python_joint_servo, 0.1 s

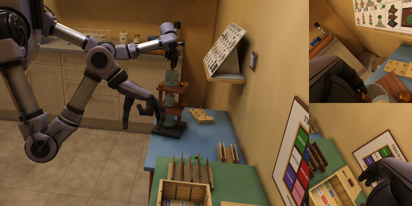R joints 12 16 139 -2 -109 -1, 430 -367 415, 7 -30 -95, 100 -4 8, 90, tips 15 -5 124, 25 99 125, 5 99 125, -11 40 66, -27 38 59. L joints 60 -6 46 -36 -88 60, 715 295 399, 0 0 -100, -51 -86 0, 9, tips 16 -35 123, 22 -60 125, 5 -59 124, -11 -41 64, -27 -38 57. Torso joints 630. Base. Camera 300 -1056 792, 21 89 -40, 98 -21 5
right.servo_j([0.202, 0.273, 2.418, -0.032, -1.899, -0.021])
right.gripper.move(0.090)
right.move_thumb(0.015, -0.005, 0.124)
right.move_index(0.025, 0.099, 0.125)
right.move_middle(0.005, 0.099, 0.125)
right.move_ring(-0.011, 0.040, 0.066)
right.move_little(-0.027, 0.038, 0.059)
left.servo_j([1.039, -0.108, 0.811, -0.623, -1.536, 1.040])
left.gripper.move(0.009)
left.move_thumb(0.016, -0.035, 0.123)
left.move_index(0.022, -0.060, 0.125)
left.move_middle(0.005, -0.059, 0.124)
left.move_ring(-0.011, -0.041, 0.064)
left.move_little(-0.027, -0.038, 0.057)
torso.move(0.630)
base.move(0.000, 0.000, 0.000)

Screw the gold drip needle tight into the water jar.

right.move_thumb(0.015, -0.005, 0.125)
left.servo_j([0.931, -0.059, 1.069, -0.395, -1.461, 0.561])
left.gripper.move(0.000)
left.move_thumb(0.019, -0.065, 0.108)
left.move_index(0.021, -0.043, 0.118)
left.move_middle(0.005, -0.044, 0.116)
left.move_ring(-0.011, -0.041, 0.061)
left.move_little(-0.027, -0.038, 0.056)
